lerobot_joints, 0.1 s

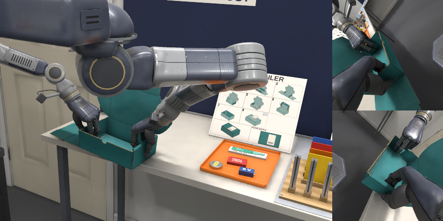R joints 46 87 -120 94 123 -34 -66, 421 -106 834, 4 1 -100, 2 100 1, 5, tips 17 34 123, 24 53 122, 6 53 122, -10 43 52, -22 42 51. L joints 53 82 -114 104 98 -36 -55, 404 103 845, 18 0 -98, 3 100 1, 0, tips 16 -43 122, 23 -55 124, 5 -55 124, -10 -42 56, -22 -41 51. Torso joints 571. Base. Camera -469 -616 1344, 85 41 -33, 45 -89 5
{"right_j1.pos": 46.0, "right_j2.pos": 87.0, "right_j3.pos": -120.1, "right_j4.pos": 94.3, "right_j5.pos": 123.2, "right_j6.pos": -34.3, "right_j7.pos": -66.4, "right_grip.pos": 5, "right_thumb_x.pos": 17.1, "right_thumb_y.pos": 33.7, "right_thumb_z.pos": 123.4, "right_index_x.pos": 23.9, "right_index_y.pos": 53.4, "right_index_z.pos": 122.4, "right_middle_x.pos": 5.8, "right_middle_y.pos": 53.1, "right_middle_z.pos": 121.5, "right_ring_x.pos": -9.6, "right_ring_y.pos": 42.9, "right_ring_z.pos": 52.5, "right_little_x.pos": -22.2, "right_little_y.pos": 42.0, "right_little_z.pos": 51.0, "left_j1.pos": 53.1, "left_j2.pos": 81.5, "left_j3.pos": -114.5, "left_j4.pos": 104.5, "left_j5.pos": 98.3, "left_j6.pos": -35.6, "left_j7.pos": -54.5, "left_grip.pos": 0, "left_thumb_x.pos": 15.7, "left_thumb_y.pos": -43.0, "left_thumb_z.pos": 122.1, "left_index_x.pos": 23.4, "left_index_y.pos": -55.1, "left_index_z.pos": 124.2, "left_middle_x.pos": 5.3, "left_middle_y.pos": -55.4, "left_middle_z.pos": 123.9, "left_ring_x.pos": -9.6, "left_ring_y.pos": -41.8, "left_ring_z.pos": 56.4, "left_little_x.pos": -21.5, "left_little_y.pos": -41.3, "left_little_z.pos": 51.2, "t1.pos": 571.3, "forward.pos": 0.0, "left.pos": 0.0, "turn_left.pos": 0.0}

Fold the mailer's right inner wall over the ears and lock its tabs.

{"right_j1.pos": 46.5, "right_j2.pos": 84.1, "right_j3.pos": -120.1, "right_j4.pos": 91.8, "right_j5.pos": 124.4, "right_j6.pos": -36.1, "right_j7.pos": -68.5, "right_grip.pos": 0, "right_thumb_x.pos": 21.2, "right_thumb_y.pos": 73.4, "right_thumb_z.pos": 101.8, "right_index_x.pos": 20.9, "right_index_y.pos": 41.5, "right_index_z.pos": 116.1, "right_middle_x.pos": 4.8, "right_middle_y.pos": 41.6, "right_middle_z.pos": 114.7, "right_ring_x.pos": -10.0, "right_ring_y.pos": 43.5, "right_ring_z.pos": 56.1, "right_little_x.pos": -21.7, "right_little_y.pos": 42.1, "right_little_z.pos": 50.9, "left_j1.pos": 52.8, "left_j2.pos": 81.4, "left_j3.pos": -114.4, "left_j4.pos": 103.9, "left_j5.pos": 98.5, "left_j6.pos": -35.8, "left_j7.pos": -54.7, "left_grip.pos": 0, "left_thumb_x.pos": 18.6, "left_thumb_y.pos": -65.5, "left_thumb_z.pos": 111.0, "left_index_x.pos": 21.1, "left_index_y.pos": -43.9, "left_index_z.pos": 119.4, "left_middle_x.pos": 4.8, "left_middle_y.pos": -42.8, "left_middle_z.pos": 117.8, "left_ring_x.pos": -9.8, "left_ring_y.pos": -42.4, "left_ring_z.pos": 55.7, "left_little_x.pos": -21.2, "left_little_y.pos": -41.0, "left_little_z.pos": 51.3, "t1.pos": 570.2, "forward.pos": 0.0, "left.pos": 0.0, "turn_left.pos": 0.0}
